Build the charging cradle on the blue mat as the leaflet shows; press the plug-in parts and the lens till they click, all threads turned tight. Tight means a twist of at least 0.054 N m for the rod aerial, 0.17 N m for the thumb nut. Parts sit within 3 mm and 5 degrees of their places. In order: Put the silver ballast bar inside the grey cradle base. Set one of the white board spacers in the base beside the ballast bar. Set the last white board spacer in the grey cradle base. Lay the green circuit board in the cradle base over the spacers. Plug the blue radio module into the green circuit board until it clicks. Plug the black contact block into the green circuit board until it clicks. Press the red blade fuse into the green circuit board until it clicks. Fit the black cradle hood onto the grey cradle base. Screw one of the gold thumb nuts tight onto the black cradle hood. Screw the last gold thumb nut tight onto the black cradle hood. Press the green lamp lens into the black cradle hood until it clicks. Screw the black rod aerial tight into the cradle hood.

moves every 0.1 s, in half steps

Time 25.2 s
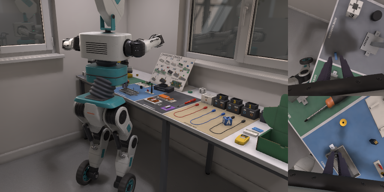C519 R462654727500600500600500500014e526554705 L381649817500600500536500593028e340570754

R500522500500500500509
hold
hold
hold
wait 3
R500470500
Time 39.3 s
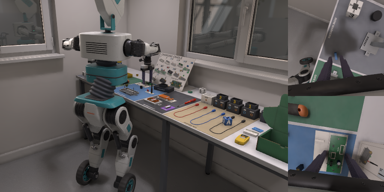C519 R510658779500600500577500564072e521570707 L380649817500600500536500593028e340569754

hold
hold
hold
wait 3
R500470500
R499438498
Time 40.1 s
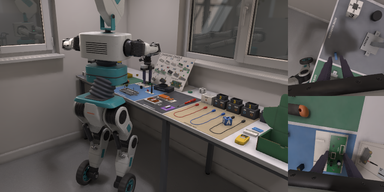C519 R509656779500600500577500564055e521568707 L380649817500600500536500593028e340569754

R493414485e533436489
R479408466
R465434440
R450468416
R442486404
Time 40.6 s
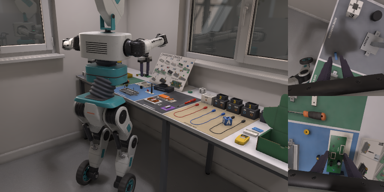C519 R502637766501600501577499564055e534552700 L380649817500600500536500593028e341569754

R439490399
R437490396
R439490395
R438490397e508472486
R436490398e499474494
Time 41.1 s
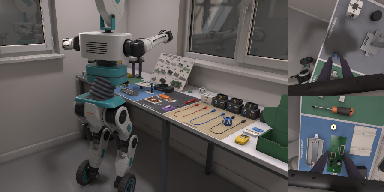C519 R485634738500600501577499564055e541543693 L381649817500600500536500593028e341569754

R437494396e493480500
R439502399e484486508
R453526425
R473548458497500499500
R487544482
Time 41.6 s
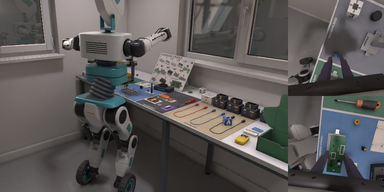C519 R472638716501600500577499564055e538542696 L380649817500600500536500593028e341569754

R495526496
R500510500
hold
hold
R500516500
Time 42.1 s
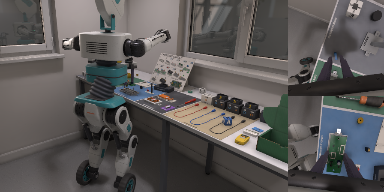C519 R471642715501600500577500564055e537544697 L380649817500600500536500593028e341569754

R500530500
R501526502
R501514502
R500508500
hold
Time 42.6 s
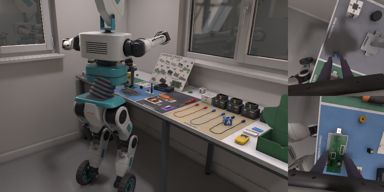C519 R472647715501600500577500564055e537548698 L380649817500600500536500593028e340569754

hold
hold
R500518500
R500536500
R500536500
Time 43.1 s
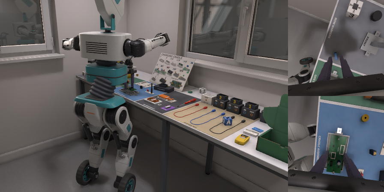C519 R471653715501600499577500564055e536551699 L380649817500600500536500593028e340569754

R500526500500502500510
R498514501501500502509
hold
hold
hold
